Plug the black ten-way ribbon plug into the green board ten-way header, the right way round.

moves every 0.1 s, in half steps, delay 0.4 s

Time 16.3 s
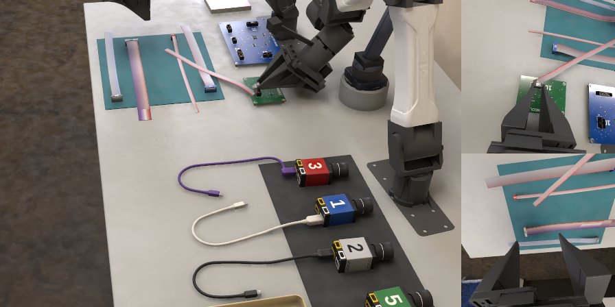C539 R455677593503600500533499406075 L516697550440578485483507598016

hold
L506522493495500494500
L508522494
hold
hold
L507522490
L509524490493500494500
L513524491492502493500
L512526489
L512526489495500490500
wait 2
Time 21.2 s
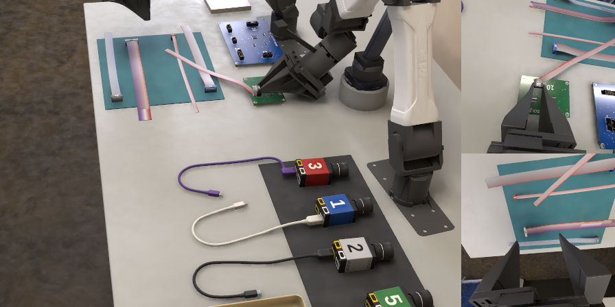C539 R455677593503600500533499406075 L516699549434573480484512598016

L490480507509496496500
L489474509511496499500
hold
L489474509510498503500
hold
hold
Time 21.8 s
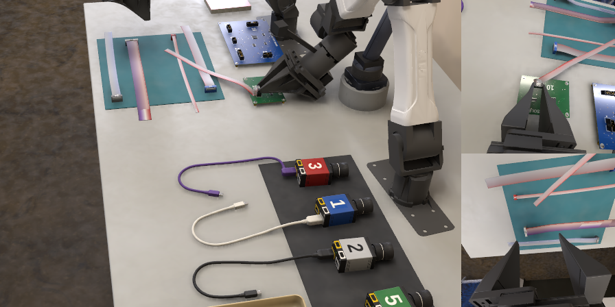C539 R455677593503600500533499406075 L516698550435573482484510598016

L493484504505498504524
L496490501504498501500
hold
L495484503504498499500
L496468501503498497500
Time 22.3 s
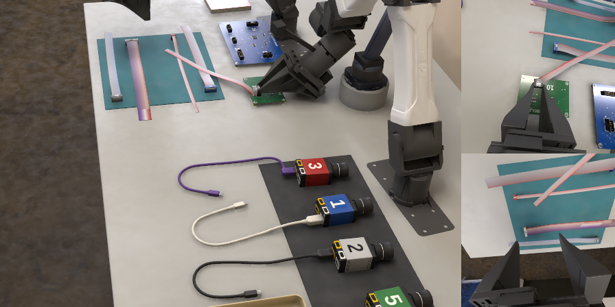C539 R455677593503600500533499406075 L516698550436575482483509598016

L498456499502500492500
L499448498503500488500
L497444497504500485500
L497442497504498485500
L498446499506498487500
